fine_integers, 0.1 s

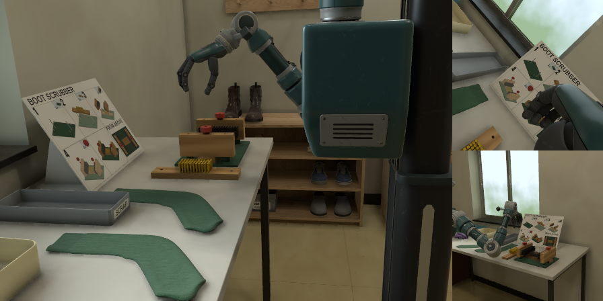R 426 -365 1012, 21 10 -97, 87 44 23, 45, tips 15 17 124, 21 77 125, 4 77 125, -12 79 122, -27 80 109. Base. Camera 72 806 1176, 22 -94 -27, -97 -22 -5
42640,-36501,101157,15727,25533,2991,4495,1474,1731,12411,2097,7706,12531,408,7746,12543,-1243,7886,12172,-2749,7999,10896,0,0,0

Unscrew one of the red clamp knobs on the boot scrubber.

42407,-37429,100628,14457,25136,647,4716,1473,1578,12414,2094,7779,12525,409,7785,12551,-1245,7866,12170,-2750,8004,10894,-19,-25,1
